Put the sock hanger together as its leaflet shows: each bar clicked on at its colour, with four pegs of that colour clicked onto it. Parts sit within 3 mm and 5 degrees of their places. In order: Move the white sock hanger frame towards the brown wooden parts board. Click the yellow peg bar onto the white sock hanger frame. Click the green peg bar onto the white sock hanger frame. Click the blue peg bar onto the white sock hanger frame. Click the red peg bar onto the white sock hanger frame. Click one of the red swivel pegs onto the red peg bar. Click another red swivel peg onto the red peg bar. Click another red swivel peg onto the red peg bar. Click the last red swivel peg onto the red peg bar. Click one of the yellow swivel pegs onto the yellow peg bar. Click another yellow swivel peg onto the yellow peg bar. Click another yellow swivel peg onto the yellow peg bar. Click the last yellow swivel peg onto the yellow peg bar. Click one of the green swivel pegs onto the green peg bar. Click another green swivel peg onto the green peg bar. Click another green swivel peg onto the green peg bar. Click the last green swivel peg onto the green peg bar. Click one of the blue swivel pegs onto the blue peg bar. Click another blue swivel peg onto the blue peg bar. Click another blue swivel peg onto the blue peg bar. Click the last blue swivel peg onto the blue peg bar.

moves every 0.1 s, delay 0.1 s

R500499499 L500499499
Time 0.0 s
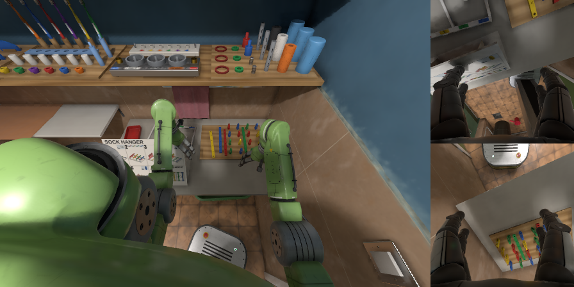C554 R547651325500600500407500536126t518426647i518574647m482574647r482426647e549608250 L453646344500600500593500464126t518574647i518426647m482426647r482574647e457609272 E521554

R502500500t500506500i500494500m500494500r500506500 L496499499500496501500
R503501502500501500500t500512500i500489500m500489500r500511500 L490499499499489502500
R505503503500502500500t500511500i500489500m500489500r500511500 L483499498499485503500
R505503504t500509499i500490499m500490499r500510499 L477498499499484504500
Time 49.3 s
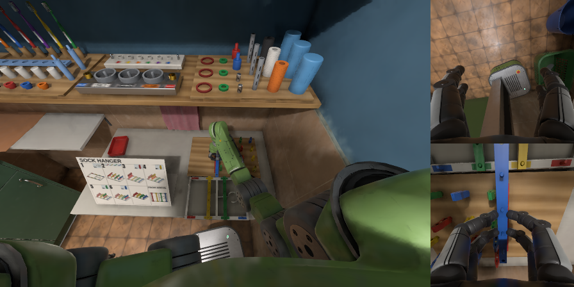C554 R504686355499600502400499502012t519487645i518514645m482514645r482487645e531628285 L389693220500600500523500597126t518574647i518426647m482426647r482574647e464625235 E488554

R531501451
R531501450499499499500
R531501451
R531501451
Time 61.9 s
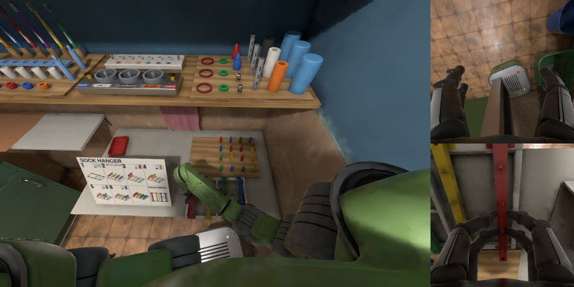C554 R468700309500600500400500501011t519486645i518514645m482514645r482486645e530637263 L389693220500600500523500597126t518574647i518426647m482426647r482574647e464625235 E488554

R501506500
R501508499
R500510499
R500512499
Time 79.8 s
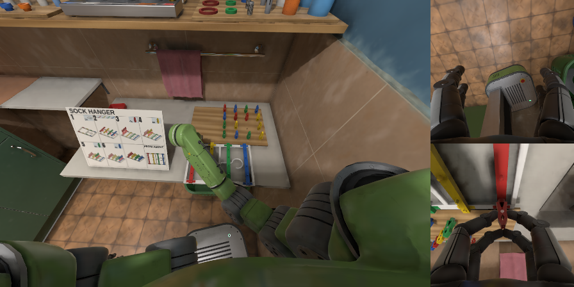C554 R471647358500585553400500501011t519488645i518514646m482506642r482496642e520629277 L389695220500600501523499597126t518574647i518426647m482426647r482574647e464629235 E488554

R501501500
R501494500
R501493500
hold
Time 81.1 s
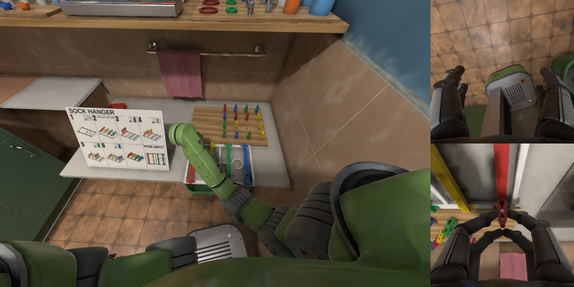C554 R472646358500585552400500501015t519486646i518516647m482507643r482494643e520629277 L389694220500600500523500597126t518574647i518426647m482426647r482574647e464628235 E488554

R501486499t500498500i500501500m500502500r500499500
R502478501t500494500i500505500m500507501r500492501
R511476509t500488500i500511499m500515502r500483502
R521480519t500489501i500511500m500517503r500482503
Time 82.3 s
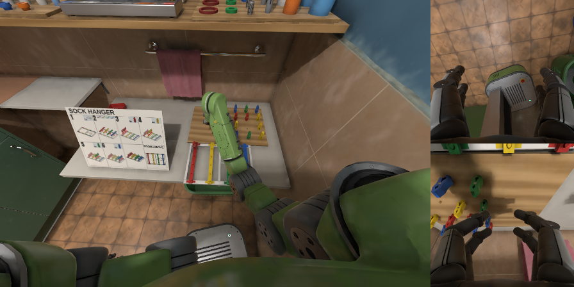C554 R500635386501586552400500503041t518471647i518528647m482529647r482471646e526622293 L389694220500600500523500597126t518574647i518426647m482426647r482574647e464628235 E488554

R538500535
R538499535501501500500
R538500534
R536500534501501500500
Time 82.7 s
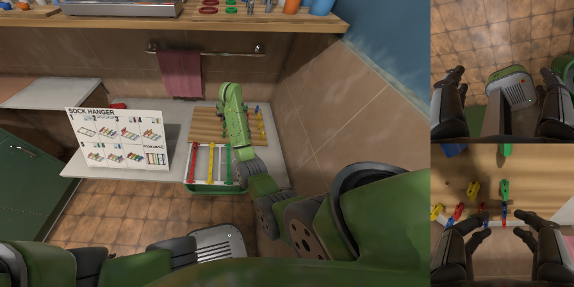C554 R516635401502585552400500504042t518471647i518528647m482529647r482471646e531619302 L389694220500600500523500597126t518574647i518426647m482426647r482574647e464628234 E488554

R532502530
R527504525501501500500
R519508517
R511510510
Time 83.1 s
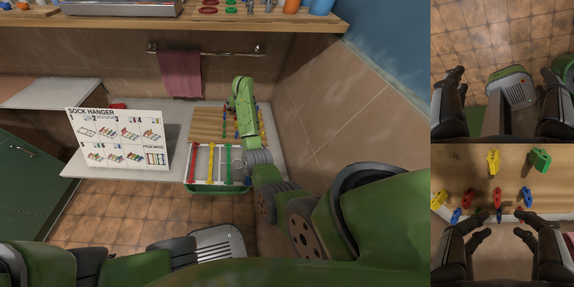C554 R529637413502585552400500505042t518471647i518528647m482529647r482471646e537614310 L389694220500600500523500597126t518574647i518426647m482426647r482574647e464628234 E488554

R505507504
hold
hold
hold
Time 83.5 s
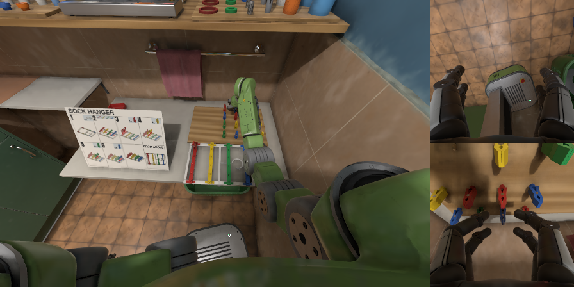C554 R531639416502585552400500505042t518471647i518528647m482529647r482471646e538614311 L389694220500600500523500597126t518574647i518426647m482426647r482574647e464628234 E488554

hold
hold
R499500499
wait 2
R500499498
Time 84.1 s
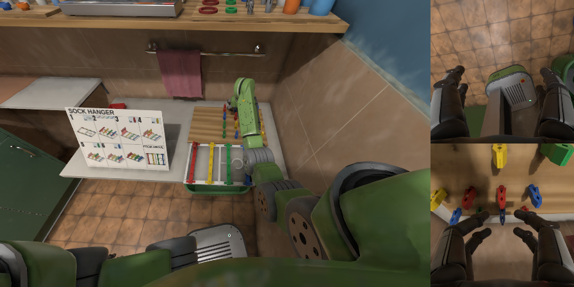C554 R531640416502585552400500505042t518471647i518528647m482529647r482471646e538614311 L389694220500600500523500597126t518574647i518426647m482426647r482574647e464628234 E488554

hold
R500499499
R500505500t500506500i500494500m500494500r500505500
R500518499t500511500i500489500m500489500r500511500
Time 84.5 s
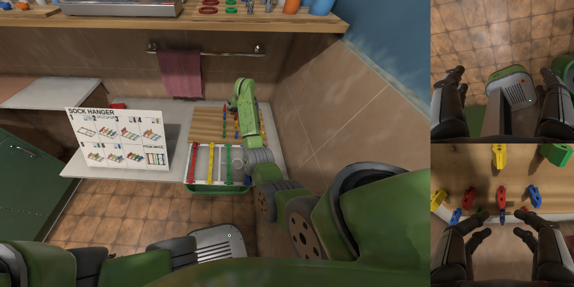C554 R531640415502585553400500505041t518471647i518528647m482528647r482471646e538614311 L389694220500600500523500597126t518574647i518426647m482426647r482574647e464628234 E488554

R500526498t500512500i500488500m500488500r500511500
R501523499500501499500t500512500i500488500m500488500r500512500
R501515499t500505500i500494500m500494500r500506500
R500506499t500505500i500495500m500495500r500505500
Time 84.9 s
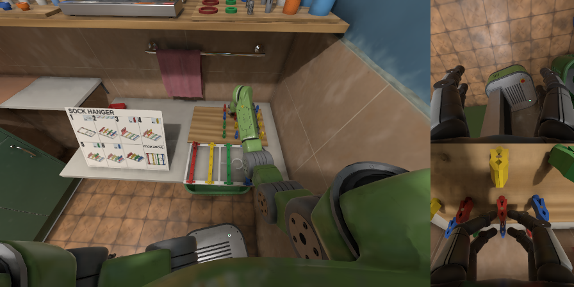C554 R531649415504585552400501506014t518485647i518516647m482515647r482484647e538617309 L389694220500600500523500597126t518574647i518426647m482426647r482574647e464628234 E488554

R500495499t500506498i500492497m500493498r500506498
R500481499t501515493i500478490m500481491r500518492
R499467498t501522488i500467482m500472484r500527485
R497458496t500519490i500472485m500482489r500518490
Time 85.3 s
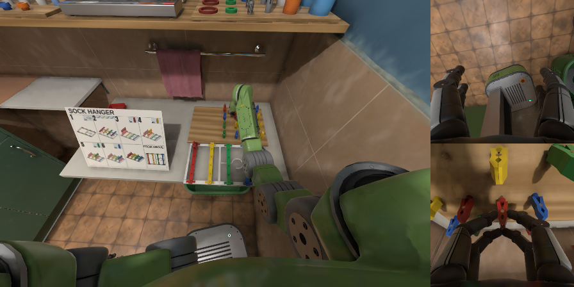C554 R531645415504585552400500506011t518487647i518515647m482505644r482493643e538616309 L389694220500600500523500597126t518574647i518426647m482426647r482574647e464628234 E488554

R490458487t500516493i500475488m500486492r500514493
R479466475t500514493i500477489m500487493r500513493
R470478465
R466489460499500500500t500515493i500478489r500512494
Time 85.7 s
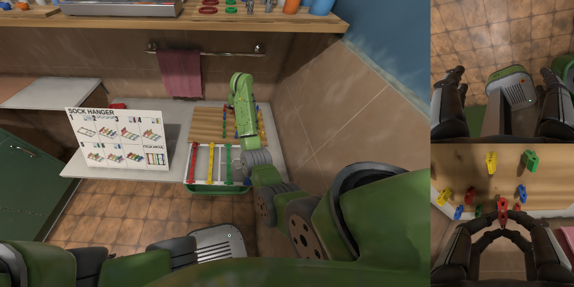C554 R525630408503585553400500506010t519488646i518513646m482505643r482494643e535613309 L389694220500600500523500597126t518574647i518426647m482426647r482574647e464628234 E488554

R465496459
R465499459499499500500i500477489r500513493
R465500458
R464501458
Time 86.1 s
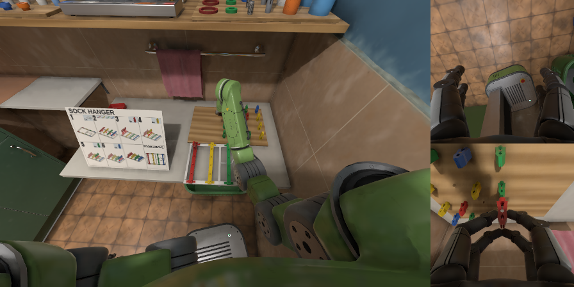C554 R510628392503585553400500505011t519487646i518514647m482505643r482494643e530618300 L389694220500600500523500597126t518574647i518426647m482426647r482574647e464628234 E488554

R464501458
R464501458
R465500458499499500500
R465500458
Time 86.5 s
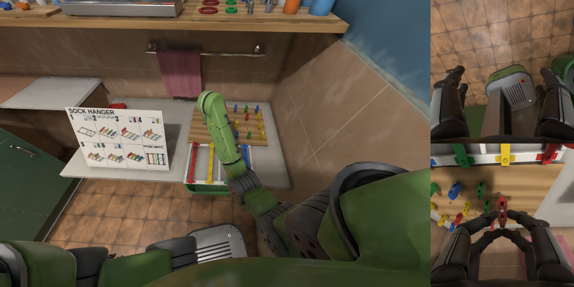C554 R496628374503585553400500505011t519487647i518514647m482505643r482494643e525622290 L389694220500600500523500597126t518574647i518426647m482426647r482574647e464628235 E488554

R465500458
R465501458
R466505460
R467512462500499500500t499516493i501476489
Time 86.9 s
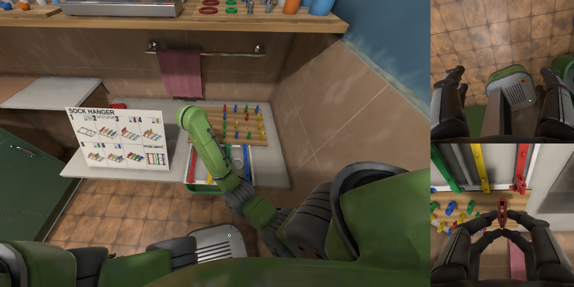C554 R481629357503585552400500504011t519487647i518514647m482505643r482494643e520623281 L389694220500600500523500597126t518574647i518426647m482426647r482574647e464628235 E488554

R474519469i501477489
R484526479i502477489r500513494
R493527489i502477489
R498523496t500514493i502478490m500488494r500512494
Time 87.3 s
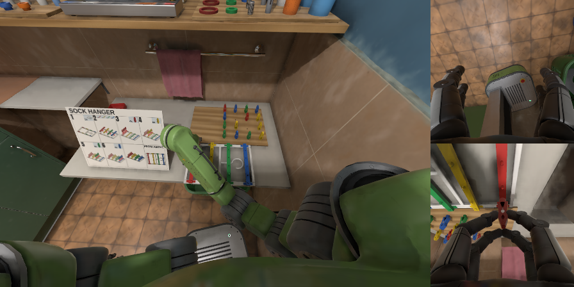C554 R471638346503585553400501504009t518488646i518513646m482504643r482494643e519627273 L389694220500600500523500597126t518574647i518426647m482426647r482574647e465628235 E488554

R500515499i502480491
R501507499t501513494i501480491m500489495r500511495
Rt501512495i501480491
Ri501480491
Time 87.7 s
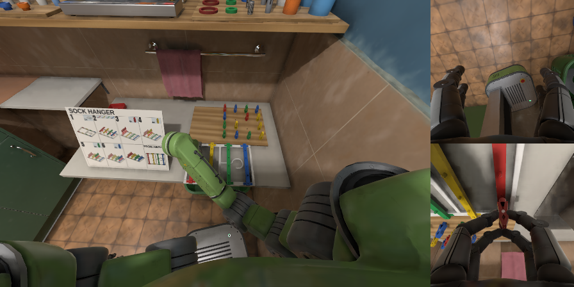C554 R471643346502585552400500504009t518489646i518513646m482505643r482494643e521630271 L389694220500600500523500597126t518574647i518426647m482426647r482574647e464628235 E488554

Ri501480491
Ri502481491m500490494r500510495
Ri502481492m500490495
R501499500t500512495i502481492r500509496
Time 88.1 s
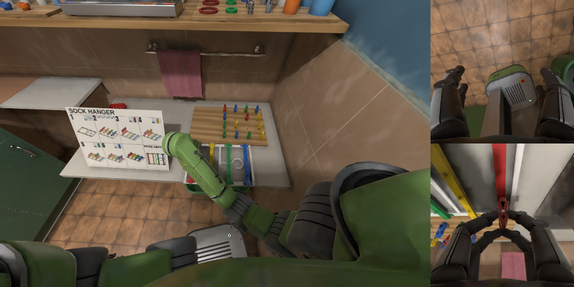C554 R471643346502585552400500504009t519488646i518513646m482505643r482494643e521630271 L389694220500600500523500597126t518574647i518426647m482426647r482574647e464628235 E488554

Ri502482492
Ri502482492
Rt500511495i502482492m500491496
Ri502482492
Ri502483492m500492496r500508496
Ri502483492
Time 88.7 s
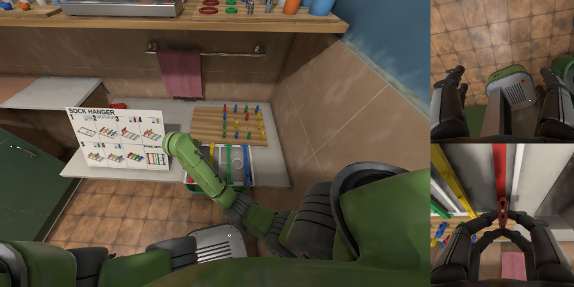C554 R471643346502585552400500503010t519488647i518513646m482505644r482493643e521630272 L389694220500600500523500597126t518574647i518426647m482426647r482574647e464628235 E488554

Ri502482492m500491496r500509496
Rt499513494i502481491m500490495
Ri502481491r500510495
Ri502480491
Ri502481491m500489494
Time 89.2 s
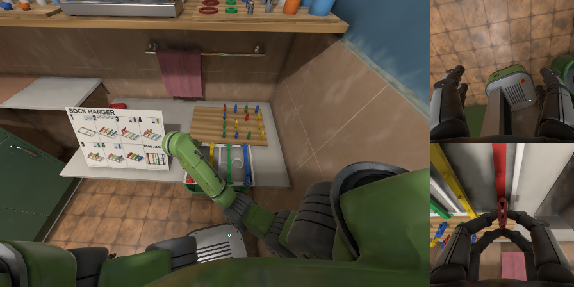C554 R471643346502585552400500503010t518488646i518513646m482505644r482494643e521630272 L389694220500600500523500597126t518574647i518426647m482426647r482574647e464628235 E488554

Rt501514494i502480491m500488494r500511494
R503500500i502480491r500512494
R503501500500499499500i502479490m500487493
R503503500i502479490
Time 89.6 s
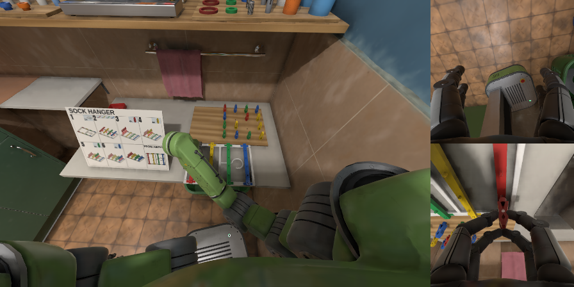C554 R471643346502585552400501503009t518489646i518513646m482505643r482494643e521630271 L389694220500600500523500597126t518574647i518426647m482426647r482574647e464628235 E488554

R502505499i502479491m500488494
R501508499i502480491
R500511499i502480491r500511495
R501513499t500513494i502480491m500489494
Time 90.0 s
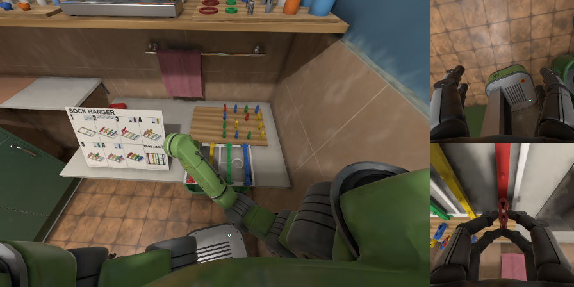C554 R472645346502585553400501503009t518489646i518513646m482505643r482494643e521631271 L389694220500600500523500597126t518574647i518426647m482426647r482574647e464628235 E488554

R501515499i502480491
R501514500i502480490
R501509500t500514494i502478490m500488494r500512494
R501501500t501516493i500476489m500485492r500515493
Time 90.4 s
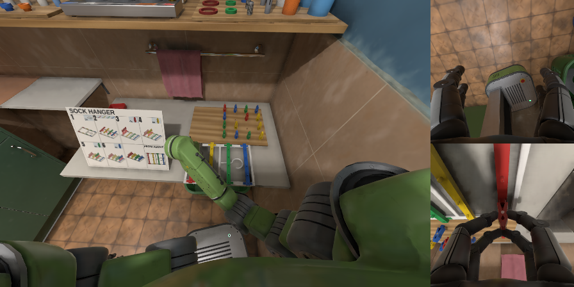C554 R471647346502585553400501503010t518488646i518513646m482505643r482494643e522632271 L389695220500600501523499597126t518574647i518426647m482426647r482574647e464629235 E488554

R501494500t501518491i500473487m500483490r500517491
R501493500
hold
Rt500518491m500484491r500516491
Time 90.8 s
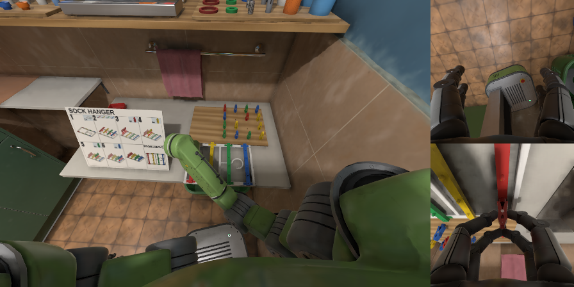C554 R472646346503585552400501503011t519487646i518514646m482504643r482494643e522631271 L389694220500600500523500597126t518574647i518426647m482426647r482574647e465628234 E488554

hold
hold
hold
R501500500t500514494i500479491m500488494r500512494
R501501499t500505498i500493497m500496498r500504498
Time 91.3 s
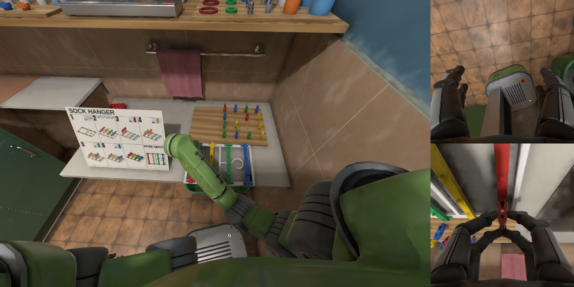C554 R472645346502585552400501503011t519487646i518514646m482505643r482494643e522631271 L389694220500600500523500597126t518574647i518426647m482426647r482574647e464628235 E488554

R501500499t500499500i500501500m500501500r500499500
R501497499t500499500m500501500r500499500
R501486499t500498500i500501500m500501500r500499500
R502477501t500498500i500501500m500502500r500498500
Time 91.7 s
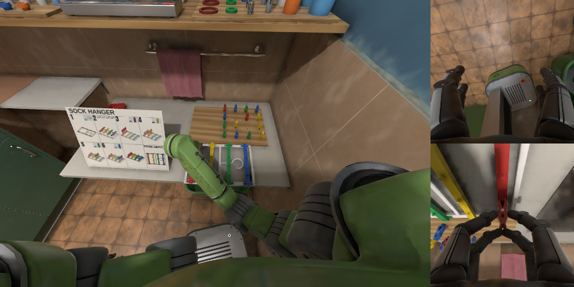C554 R472646346502585552400501503015t519486647i518517647m482506644r482492644e522631271 L389694220500600500523500597126t518574647i518426647m482426647r482574647e464628235 E488554

R508476513t500495500i500505500m500508501r500494501e495486510 Le500501500
R514481527t500489500i500510500m500516502r500486502
R520488539t500488500i500511500m500518502r500483502
R523494545500501500500m500514502r500486502
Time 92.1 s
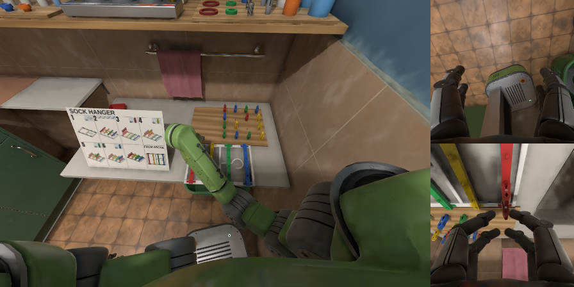C554 R474637352502585552400501503026t519479647i518521647m482514645r482486645e520627276 L389695220500600500523500597126t518574647i518426647m482426647r482574647e464629235 E488554

R525498548
R525499549
R525499548501500501500m500502500r500498500
R525499548
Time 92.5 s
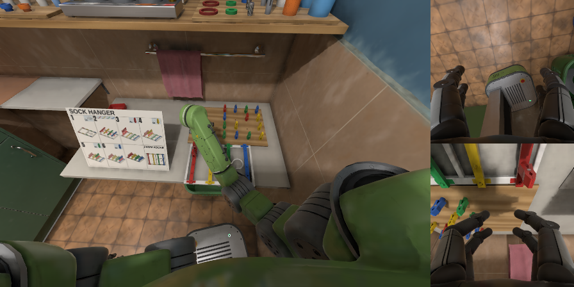C554 R484636371503586552400502504042t519471647i518529647m482528647r482472647e520624286 L389695220500600500523500597126t518574647i518426647m482426647r482574647e464629235 E488554

R525499548501501501500
R525499549
R525499549
R525499548
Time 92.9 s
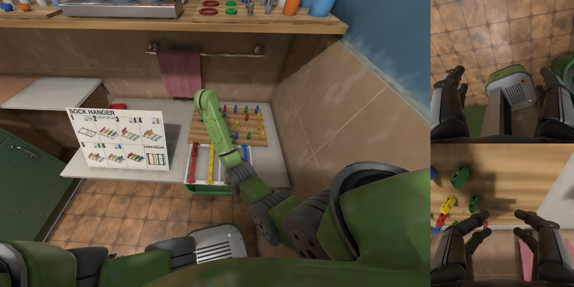C554 R494636392503586552400501505042t519471647i518529647m482529647r482471646e522619299 L389695220500600500523500597126t518574647i518426647m482426647r482574647e464629235 E488554

R525499548
R525499548501501501500
R524500548
R523500546
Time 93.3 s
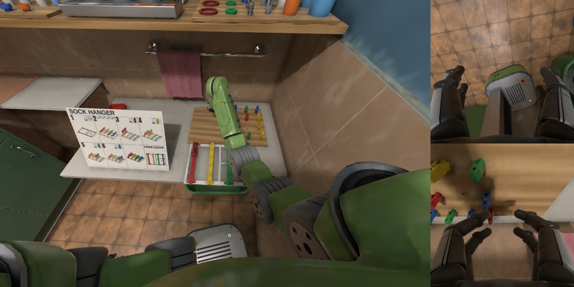C554 R504636413503586551400500505042t519471647i518529647m482529647r482471646e525610312 L389695220500600500523500597126t518574647i518426647m482426647r482574647e464629234 E488554

R521502541
R518504534
R512508523
R507510514
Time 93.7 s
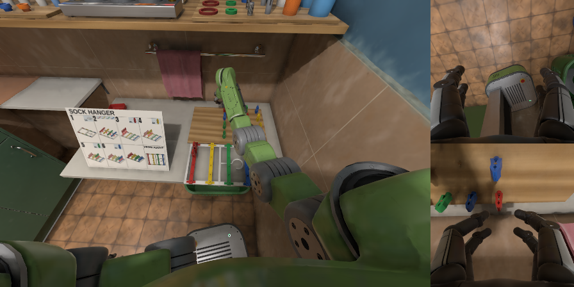C554 R513637431503586551400500506042t519471647i518529647m482529647r482471646e528596324 L389695220500600500523500597126t518574647i518426647m482426647r482574647e464629234 E488554

R503507506
R501502501
hold
hold
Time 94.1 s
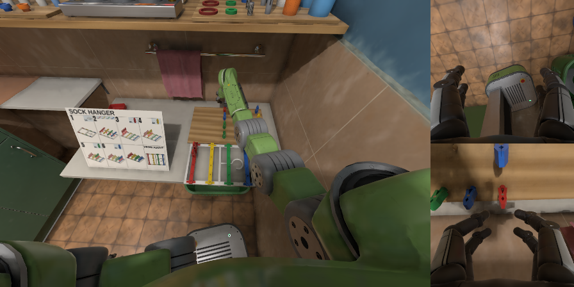C554 R515640435503585552400500506042t519471647i518529647m482529647r482471646e529593327 L389695220500600500523500597126t518574647i518426647m482426647r482574647e464629234 E488554

hold
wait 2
R499499498
hold
hold
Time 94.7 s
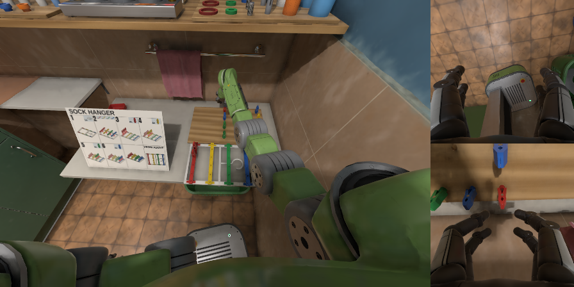C554 R514640435503585552400500505042t519471647i518529647m482529647r482471646e529593327 L389695220500600500523500597126t518574647i518426647m482426647r482574647e464629234 E488554

hold
R500513499t500506500i500494500m500495500r500505500e499507501 Le500505500
R500525499t500511500i500488500m500489500r500511500
R500527498t500512500i500487500m500488500r500512500
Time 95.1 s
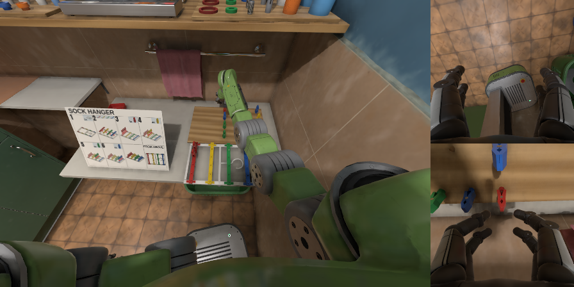C554 R514643435503585552400500505036t519475647i518526647m482526647r482474646e529592327 L389694220500600500523500597126t518574647i518426647m482426647r482574647e464628235 E488554

R500516500t500512500i500487499m500488500r500512500
R500511498t500504499i500494498m500495499r500505499
R500501498t500512495i500482492m500483493r500516493
R500487498t500521489i500470484m500472485r500528485
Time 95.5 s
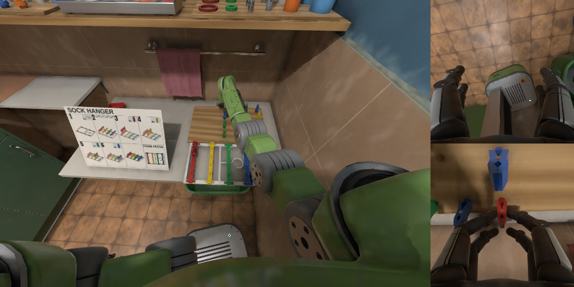C554 R514649435503585552400500506014t519485647i518515646m482514646r482486646e529594326 L389693220500600500523500597126t518574647i518426647m482426647r482574647e464629234 E488554

R500472498t500527485i500463478m500468480r500532480
R499460495i500464478m500475484r500525484
R496456489t500527486i500463478m500474484r500526484
R490462474
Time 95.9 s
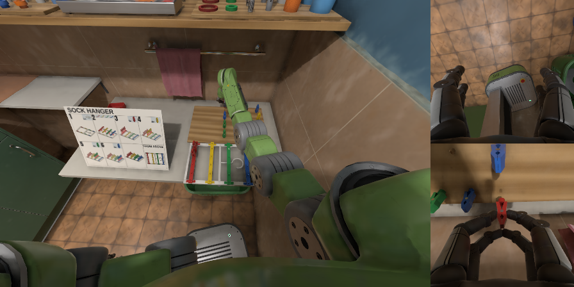C554 R514637433503585552400500505011t519487646i518513646m482505642r482495642e529594326 L389693219500600500523500597126t518574647i518426647m482426647r482574647e464629234 E488554

R483473459
R479487450
R478494448
R477499447t500525486i500464478m500475484r500525484
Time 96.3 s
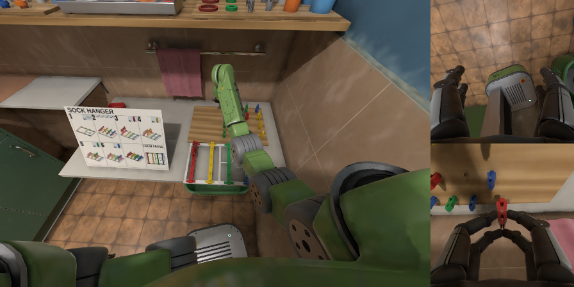C554 R507627417502585553400500505011t519487646i518514646m482505642r482495642e526603318 L389693220500600500523500597126t518574647i518426647m482426647r482574647e464629234 E488554

R477500447
R477501447i500464479m500476485r500524485
R478501447
R478500447
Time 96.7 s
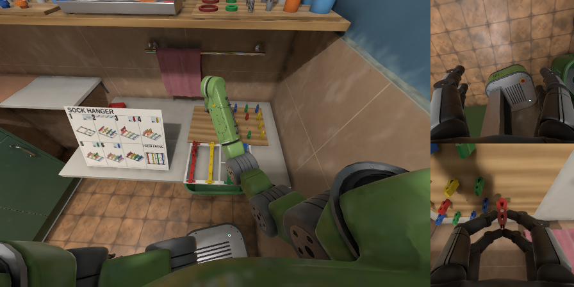C554 R497627395502585553400499505011t519487646i518514646m482505642r482495642e523614304 L389693220500600500523500597126t518574647i518426647m482426647r482574647e464629234 E488554

R477500447
R477500447499499500500
R478500447
R478501447
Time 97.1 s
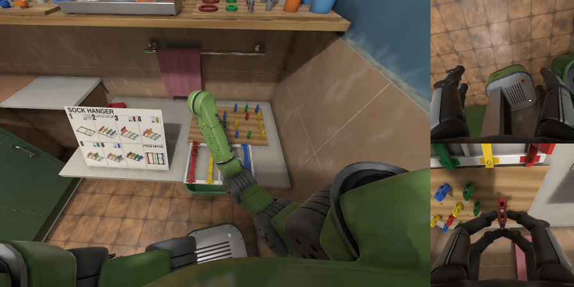C554 R488627373502585553400499504011t519487646i518514646m482505642r482495642e521620290 L389693220500600500523500597126t518574647i518426647m482426647r482574647e464629235 E488554

R478501447
R477501447
R478502448499500499500
R479508449
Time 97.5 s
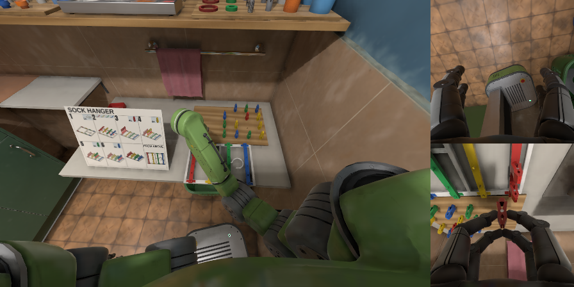C554 R480627354502585553400499504011t519487646i518514646m482505642r482495642e520623278 L389693220500600500523500597126t518574647i518426647m482426647r482574647e464629235 E488554

R481515454
R486522466
R492527479
R497527491
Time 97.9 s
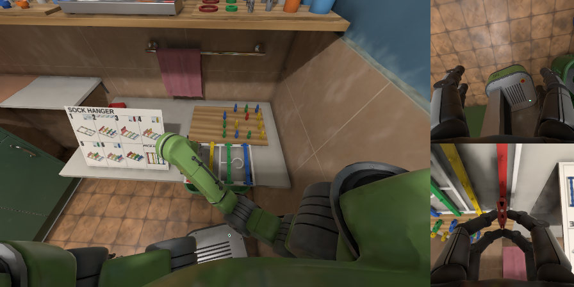C554 R471635335502585553400500504011t519487646i518514646m482505642r482495642e521627268 L389693220500600500523500597126t518574647i518426647m482426647r482574647e464629235 E488554

R499522497
R500512499
R501504499
hold
